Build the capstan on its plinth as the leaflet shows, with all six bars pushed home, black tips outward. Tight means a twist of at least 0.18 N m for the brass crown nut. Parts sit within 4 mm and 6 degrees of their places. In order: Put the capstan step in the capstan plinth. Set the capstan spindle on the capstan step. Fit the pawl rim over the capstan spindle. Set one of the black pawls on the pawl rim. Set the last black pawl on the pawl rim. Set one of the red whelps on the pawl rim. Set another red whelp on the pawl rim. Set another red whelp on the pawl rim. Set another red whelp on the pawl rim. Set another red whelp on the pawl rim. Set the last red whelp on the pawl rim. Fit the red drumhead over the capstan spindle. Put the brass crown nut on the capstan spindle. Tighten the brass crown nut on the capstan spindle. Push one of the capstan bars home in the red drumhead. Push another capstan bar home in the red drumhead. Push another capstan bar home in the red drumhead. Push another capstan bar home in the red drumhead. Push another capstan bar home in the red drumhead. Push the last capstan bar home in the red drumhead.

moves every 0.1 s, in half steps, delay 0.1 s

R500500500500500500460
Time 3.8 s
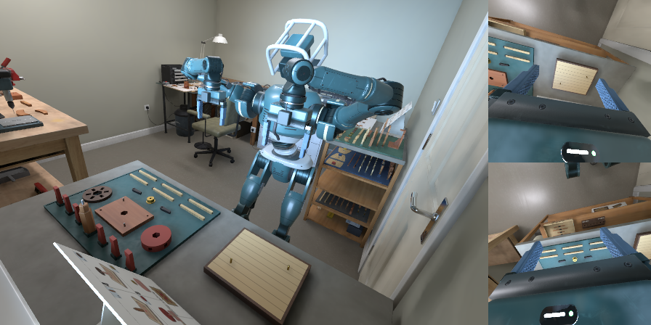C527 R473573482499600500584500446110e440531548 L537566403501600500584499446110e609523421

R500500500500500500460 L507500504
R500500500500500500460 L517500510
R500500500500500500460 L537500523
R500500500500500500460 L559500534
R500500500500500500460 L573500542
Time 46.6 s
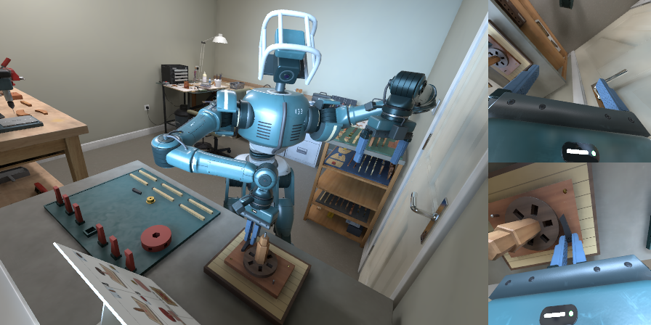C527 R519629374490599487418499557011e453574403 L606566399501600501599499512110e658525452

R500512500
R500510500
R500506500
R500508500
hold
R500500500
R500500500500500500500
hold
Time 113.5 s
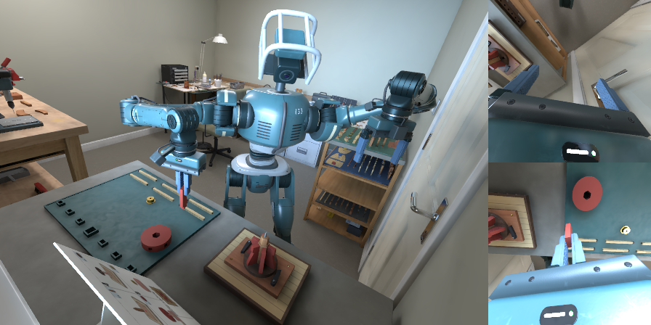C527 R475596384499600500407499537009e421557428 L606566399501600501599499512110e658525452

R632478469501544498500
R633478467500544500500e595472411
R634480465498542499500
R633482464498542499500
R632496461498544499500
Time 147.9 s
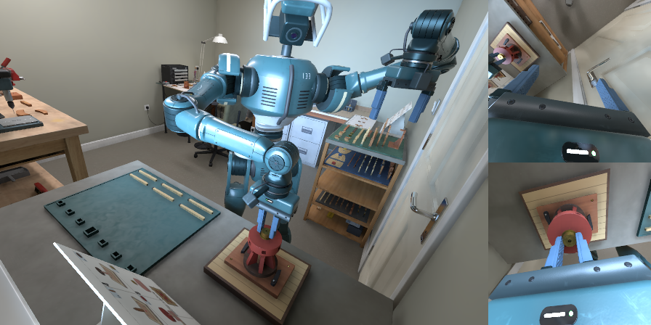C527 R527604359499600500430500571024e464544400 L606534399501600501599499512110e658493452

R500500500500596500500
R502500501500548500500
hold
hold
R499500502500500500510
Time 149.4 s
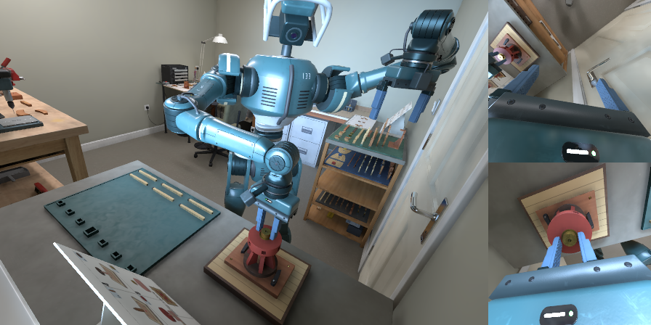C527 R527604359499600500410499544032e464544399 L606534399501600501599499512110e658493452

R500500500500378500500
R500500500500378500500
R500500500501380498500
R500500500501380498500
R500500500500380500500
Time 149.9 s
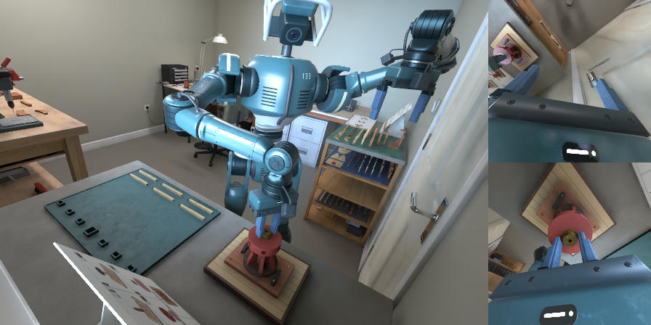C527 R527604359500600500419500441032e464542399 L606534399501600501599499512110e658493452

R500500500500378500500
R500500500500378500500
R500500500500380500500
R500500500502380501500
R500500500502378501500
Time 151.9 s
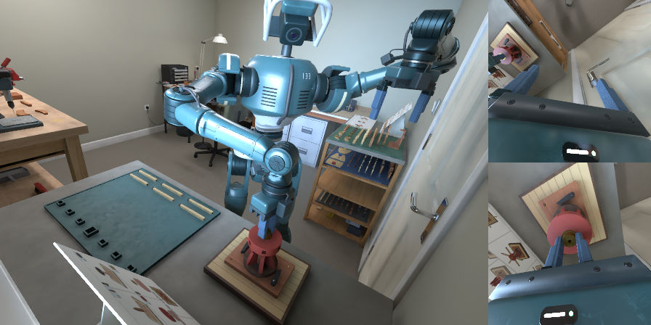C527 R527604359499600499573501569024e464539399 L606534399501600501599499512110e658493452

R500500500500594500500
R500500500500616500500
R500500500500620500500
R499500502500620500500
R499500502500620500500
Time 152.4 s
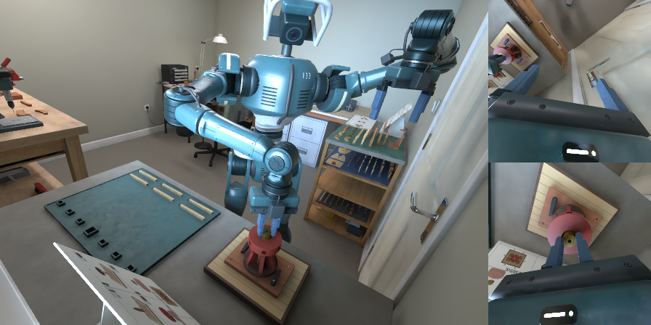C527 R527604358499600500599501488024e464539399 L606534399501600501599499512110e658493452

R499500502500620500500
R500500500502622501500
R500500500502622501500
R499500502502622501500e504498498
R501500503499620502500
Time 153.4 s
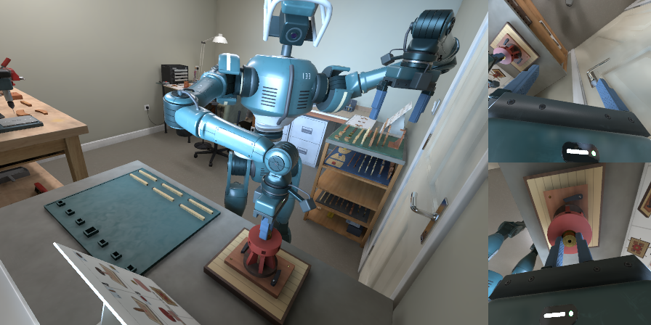C527 R527604359499600499433499426024e464541399 L606534399501600501599499512110e658493452

R500500500500620500500
R500500500500622500500
R500500500500620500500
R500500500500620500500
R500500500500622500500
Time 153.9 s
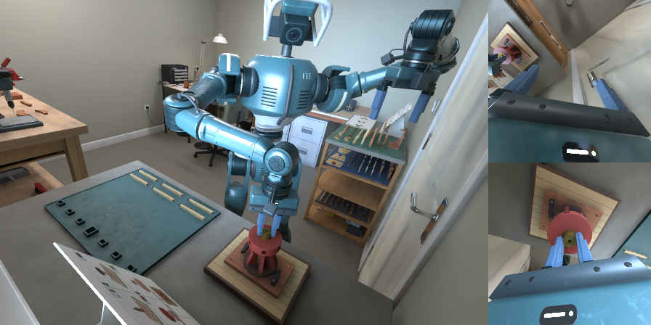C527 R527604359499600500403499524024e464544399 L606534399501600501599499512110e658493452

R500500500500620500500
R500500500500620500500e500502500
R499500502500612500500
R499500502500574500500
hold
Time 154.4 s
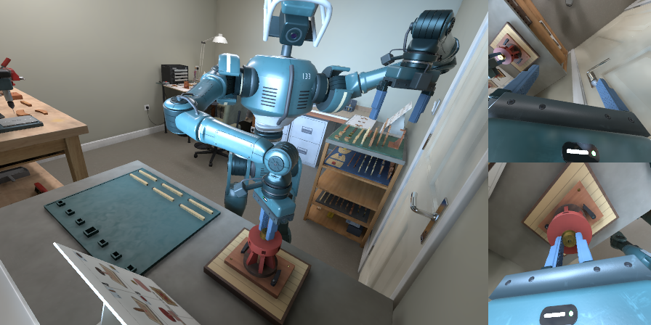C527 R527604359499600500464500593024e464545400 L606534399501600501599499512110e658493452

hold
hold
R500500500502500501510
R500500500502500501508
hold
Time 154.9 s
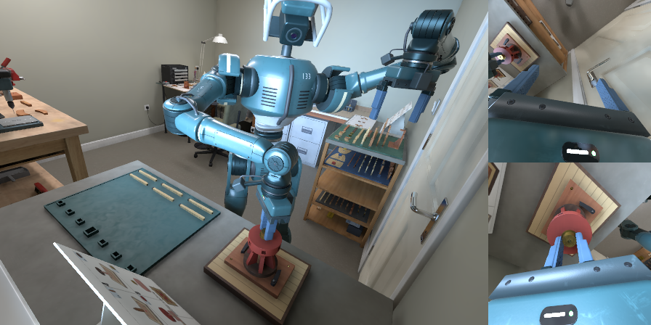C527 R527604359499600500476500597034e464545400 L606534399501600501599499512110e658493452

R502500501500500500500
R502500501500474500500
R500500500500428500500
R500500500500394500500
R500500500500382500500
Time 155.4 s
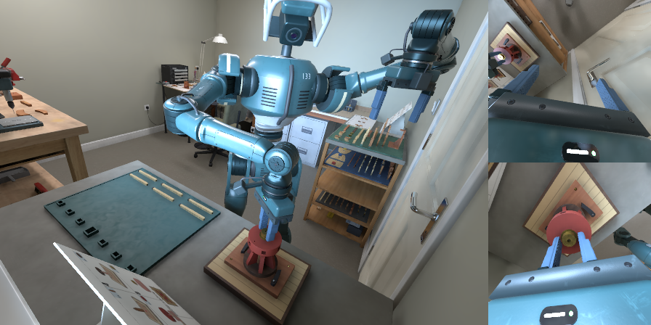C527 R527604359499600500446500584032e464544400 L606534399501600501599499512110e658493452

R500500500500380500500
R500500500500378500500
R500500500501378498500
R500500500503380499500
R498500499500380500500
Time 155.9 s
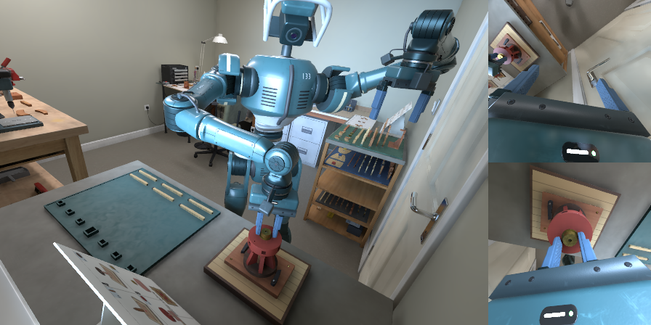C527 R527604359499600500400499502032e464543399 L606534399501600501599499512110e658493452

R500500500500380500500
R500500500500378500500
R500500500500380500500
R500500500500380500500
R500500500503378499500
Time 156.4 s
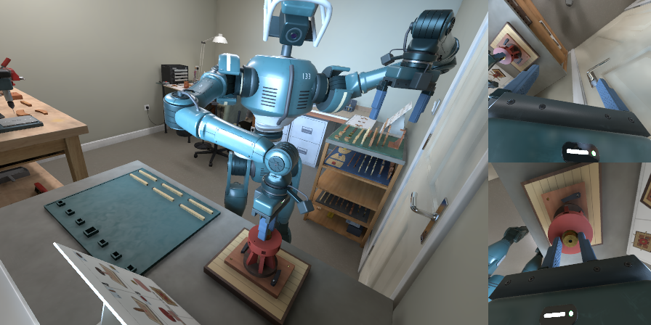C527 R527604359499600499462499408032e464541399 L606534399501600501599499512110e658493452

R500500500503380499500
R500500500501380498500
R500500500500380500500
R500500500500378500500
R500500500500378500500
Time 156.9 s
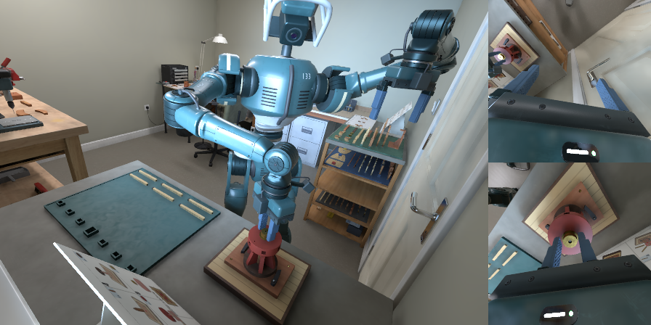C527 R527604359499600500555500417032e464540399 L606534399501600501599499512110e658493452

R500500500501380498500
R500500500500378500500
R500500500500380500500
R500500500502380501500
R500500500502380501500
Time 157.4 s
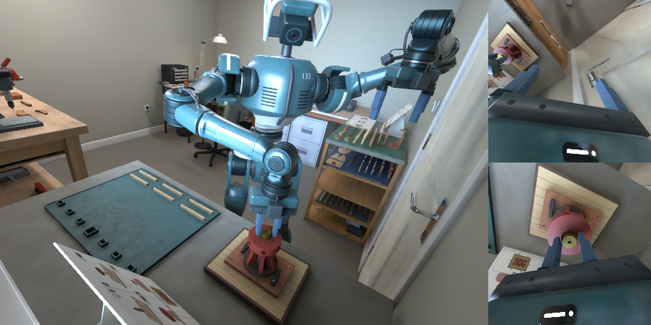C527 R527604359499600499598501521032e464539399 L606534399501600501599499512110e658493452

R500500500500404500500
R500500500500450500500
R500500500500486500468
hold
hold
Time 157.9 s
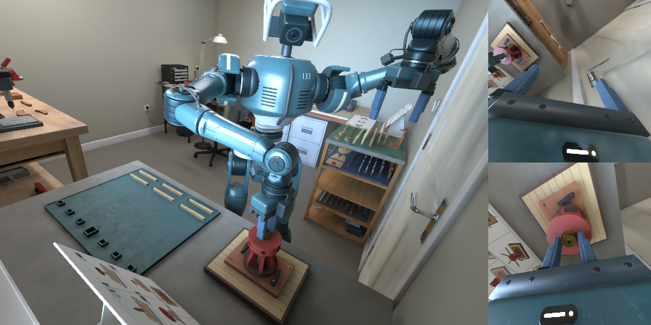C527 R527604359499600500572501569025e464539399 L606534399501600501599499512110e658493452

hold
R500500500500526500500
R500500500500570500500e500496500
R500500500500604500500
R500500500500614500500
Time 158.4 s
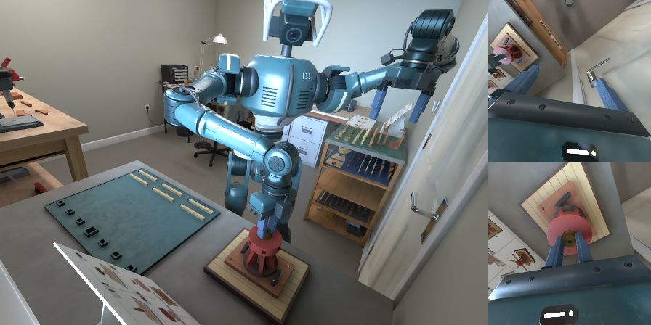C527 R527604359499600500590501543024e464538399 L606534399501600501599499512110e658493452

R500500500500616500500
R500500500500616500500
R500500500500600500500
R499500502500570500500
R499500502500546500500
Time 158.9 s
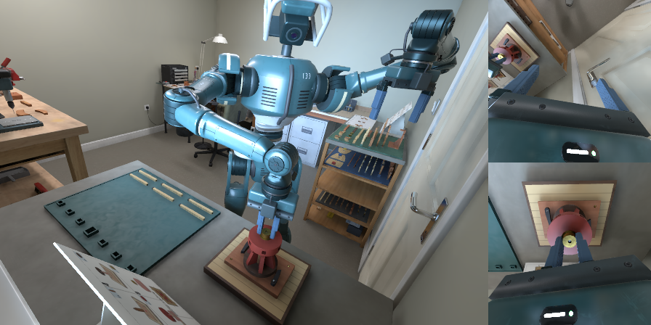C527 R527604359500600500587500450024e464540399 L606534399501600501599499512110e658493452

R499500502502538501500
R500500500502538501500
R500500500502538501500
R499500502501554503500
R499500502499584502500
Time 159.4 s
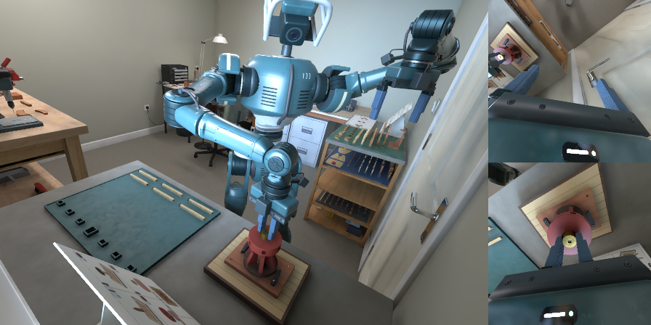C527 R527604358500600500563500422024e464540399 L606534399501600501599499512110e658493452

R499500502500606500500
R499500502502616501500
R499500502502616501500e503500499
R499500502502616501500
R499500502500616500500
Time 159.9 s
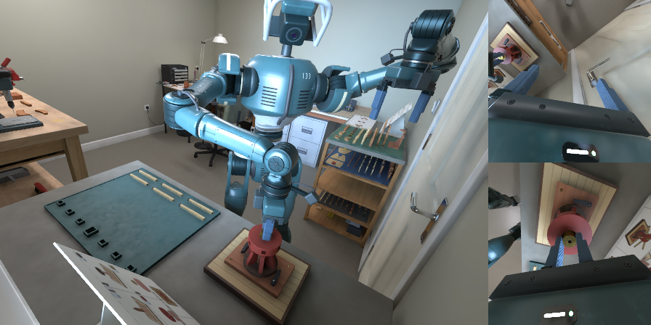C527 R527604358499600499472499404024e464541399 L606534399501600501599499512110e658493452

R499500502500616500500
R502500501502616501500
R500500500502616501500
R502500501500614500500
R499500502500614500500
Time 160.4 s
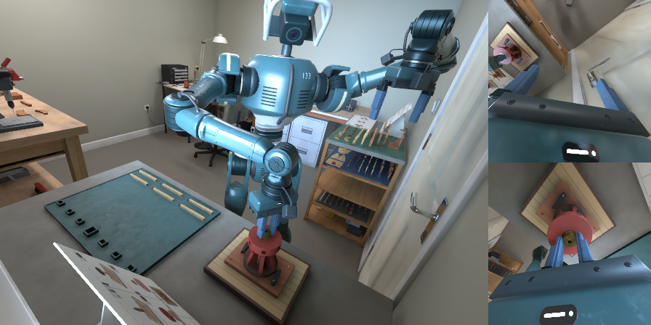C527 R527605358499600500406499466024e464543399 L606534399501600501599499512110e658493452

R499500502500616500500
R500500500500616500500e500500500
R502500501500616500500
R502500501500616500500
R500500500500616500500
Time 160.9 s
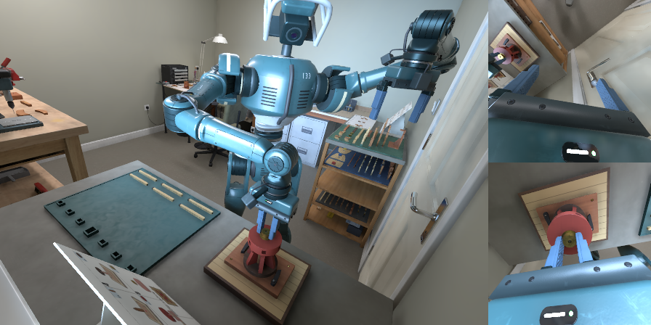C527 R527605359499600499430500572024e464544400 L606534399501600501599499512110e658493452

R500500500500616500500
R500500500500590500500
R500500500500546500500
hold
hold
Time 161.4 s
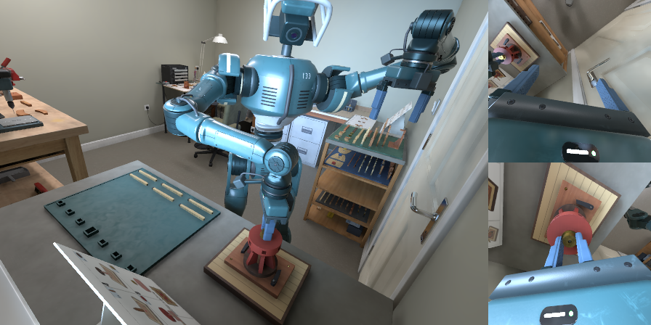C527 R527605359499600499495501600024e464546400 L606534399501600501599499512110e658493452

R500500500502500501510
R500500500502500501508
R500500500500500500500
hold
R500500500500492500500
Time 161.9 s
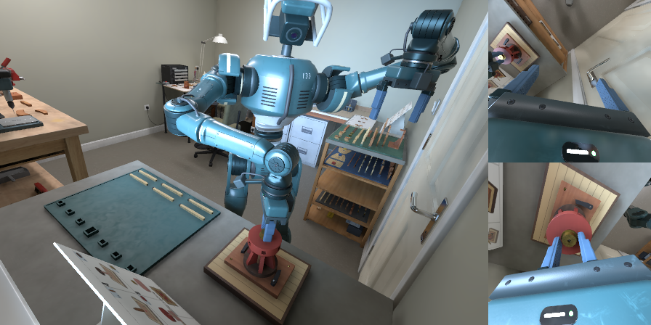C527 R527605359499600500496500600032e464546400 L606534399501600501599499512110e658493452

R500500500500452500500
R500500500500408500500
R500498500501384498500
R500498500501378498500
R499500502500380500500
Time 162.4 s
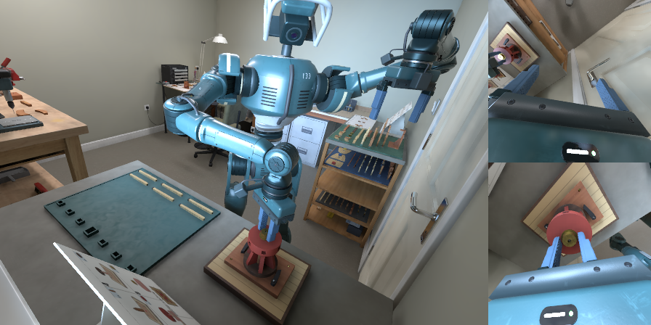C527 R527604359499600500444500583032e464545400 L606534399501600501599499512110e658493452

R499500502500380500500
R500500500500378500500
R501500498500378500500
R500500500500380500500
R500500500502380501500
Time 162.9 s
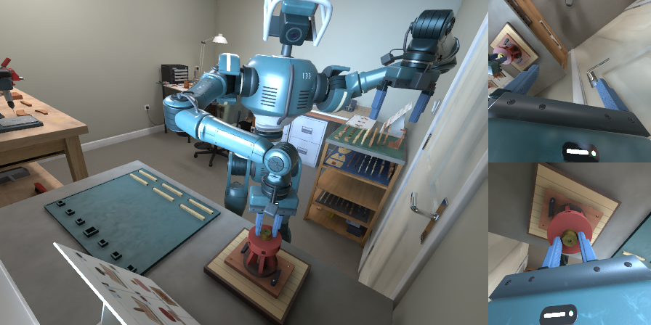C527 R527604359499600499401499488032e464543399 L606534399501600501599499512110e658493452

R500500500502378501500
R500500500501378498500
R500500500501380498500
R500500500500380500500
R500500500500380500500
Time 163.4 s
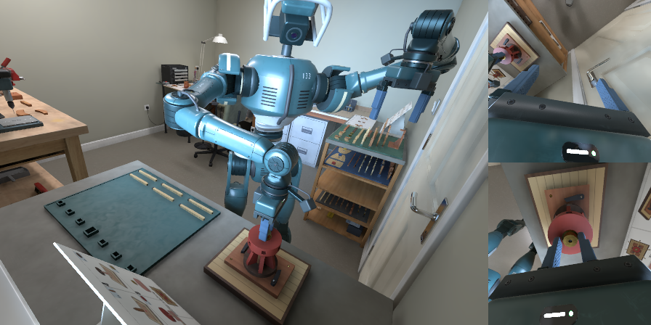C527 R527604359499600500474500403032e464541399 L606534399501600501599499512110e658493452

R502500501500380500500
R500500500501378498500
R500500500503378499500
R498500499502380501500
R500500500500380500500
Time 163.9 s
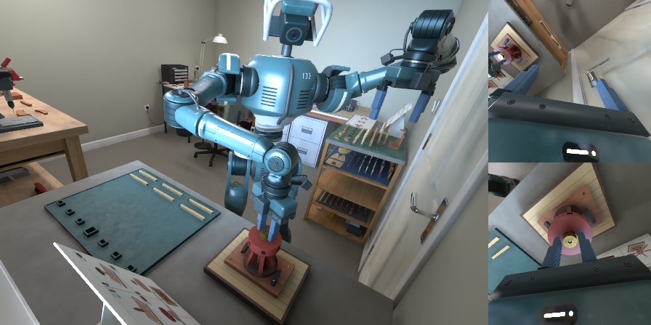C527 R527604359499600500574501433032e464540399 L606534399501600501599499512110e658493452

R500500500500380500500
R500500500500380500500
R500500500501378498500
R500500500501386498500
R500500500500428500500
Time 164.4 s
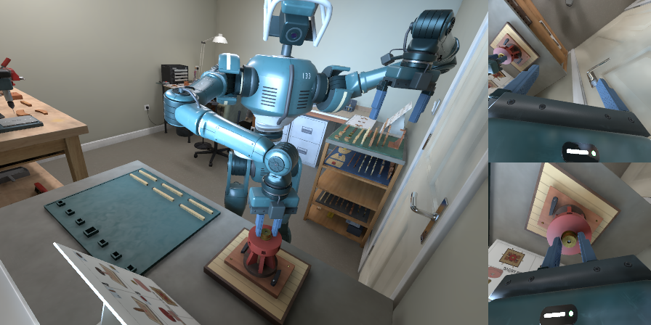C527 R527604359500600500594500534032e464539399 L606534399501600501599499512110e658493452

R500500500500472500500
hold
hold
R500500500500502500468
hold
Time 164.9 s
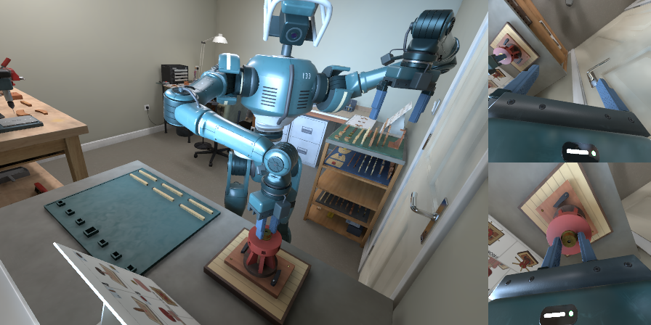C527 R527604359500600500584500554032e464539399 L606534399501600501599499512110e658493452

hold
hold
R500500500500508500500
R500500500500546500500
R500500500499590502500e500496500
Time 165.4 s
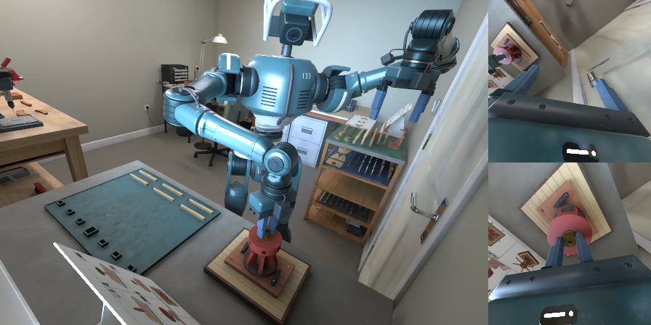C527 R527604359500600500587500549024e464539399 L606534399501600501599499512110e658493452

R500500500499614502500
R500500500500618500500
R500500500500618500500
R499500502500618500500
R499500502502618501500
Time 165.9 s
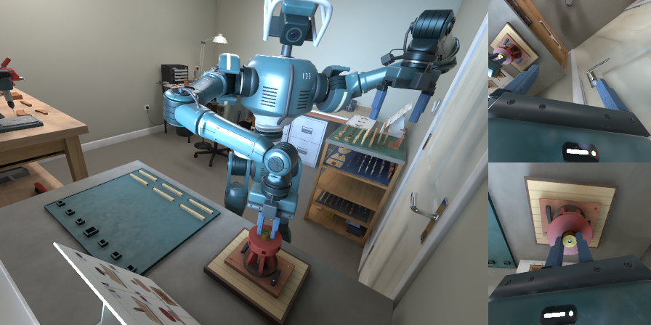C527 R527604359500600499587500452024e464540399 L606534399501600501599499512110e658493452

R499500502502618501500
R499500502502618501500
R499500502502618501500
R499500502502618501500
R499500502502618501500
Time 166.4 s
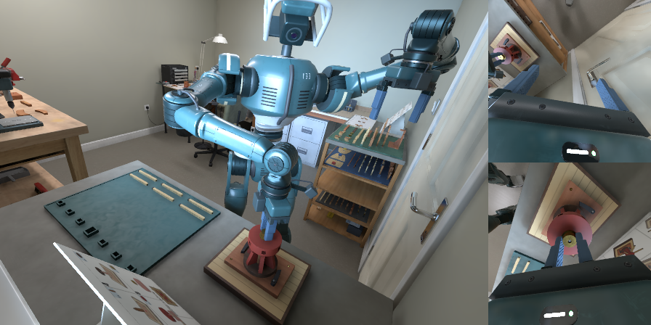C527 R527605358500600499511499401024e464541399 L606534399501600501599499512110e658493452

R501500503502618501500e503498499
R501500503502618501500
R502500501500618500500
R502500501500618500500
R500500500500618500500
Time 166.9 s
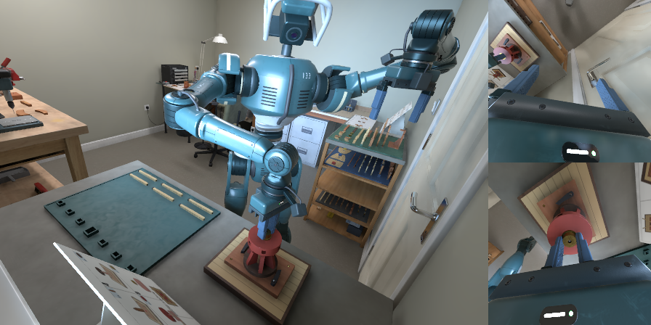C527 R527605359499600499412499452024e464542399 L606534399501600501599499512110e658493452

R500500500500612500500
R500500500500588500500
R500500500500562500500
R500500500500548500500
R500500500500544500500
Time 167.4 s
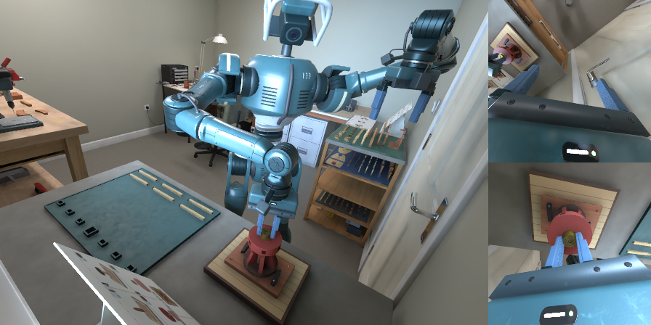C527 R527605359499600500404499529024e464543399 L606534399501600501599499512110e658493452

R500500500500542500500
R500500500500540500500
R499500502500532500500
R500500500500490500500
hold
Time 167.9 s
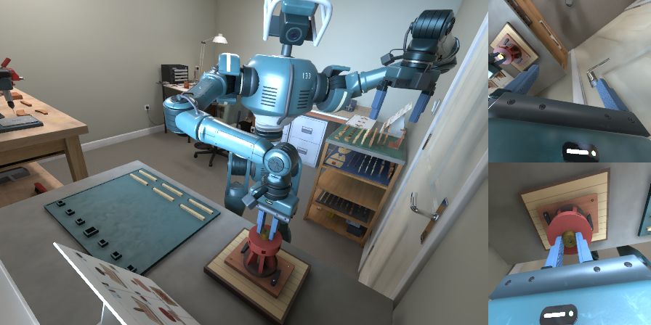C527 R527605359499600499418500557024e464544400 L606534399501600501599499512110e658493452

hold
hold
hold
R500500500500510500500
R500500500500518500500
R500500500500524500500
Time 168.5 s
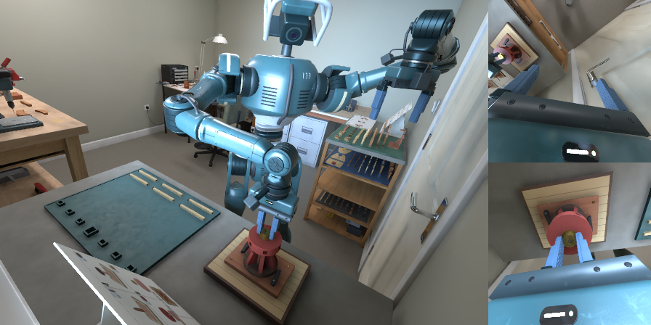C527 R527605359499600500415500553024e464544400 L606534399501600501599499512110e658493452

R500500500500524500500
R500500500500524500500
R500500500500524500500
R500500500500516500500
hold
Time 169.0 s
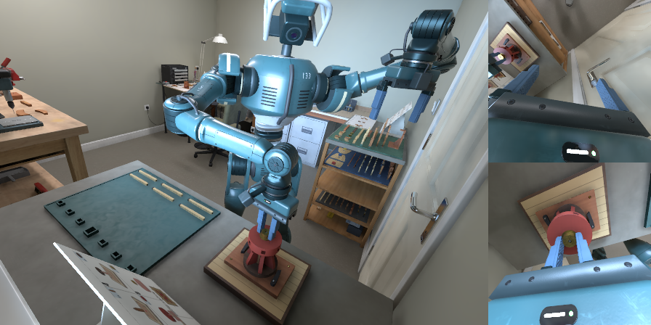C527 R527605358499600500426500567024e464544400 L606534399501600501599499512110e658493452

hold
R500500500500490500500
R502500501500478500500
R502500501500482500500
R500500500500492500512
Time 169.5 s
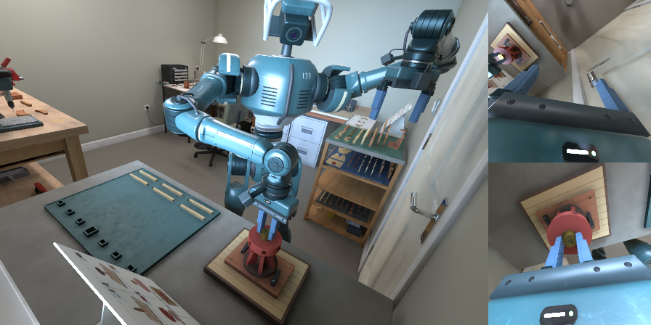C527 R527605358499600499421500562024e464544400 L606534399501600501599499512110e658493452

hold
hold
hold
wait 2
R500484504
R498466511500496500500
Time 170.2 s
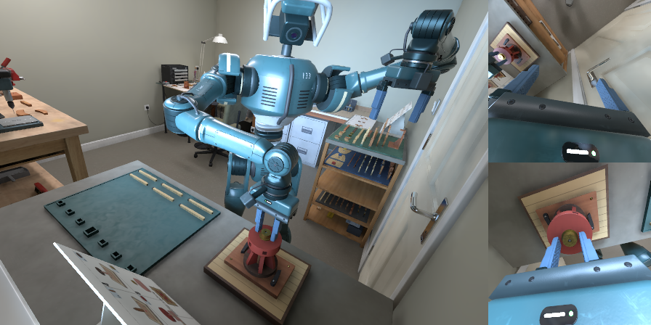C527 R527605358499600500420500561036e464544400 L606534399501600501599499512110e658493452

R492458528500484500500
R484464549500468500485
R472488579500452500500
R461514601500440500500
R452536609502432501500
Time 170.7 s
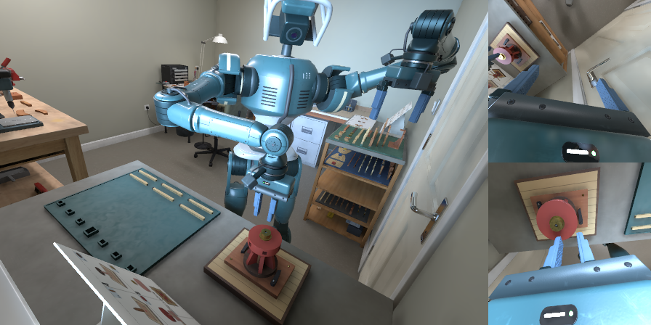C527 R523598371500600499407500537021e452542404 L606534399500600501599499512110e658493452

R446548607502430501500
R437554602501432498500
R430556598501432498500
R424554592501432498500e424500566
R419556586500432500500
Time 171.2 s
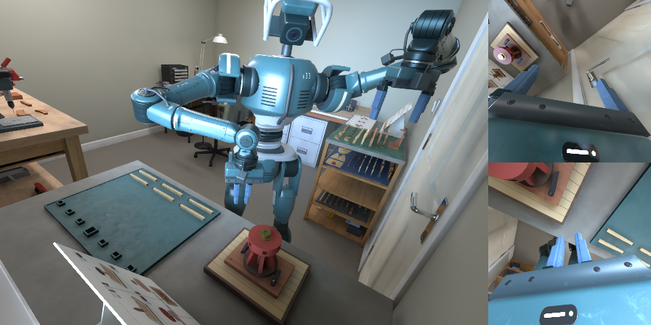C527 R506611398500600498403500476021e432545418 L606534399500600501599499512110e658493452

R413558576500434500500
R410560569502436501500
R414562560500440500500
R420562549500446500500
R442552533500462500500
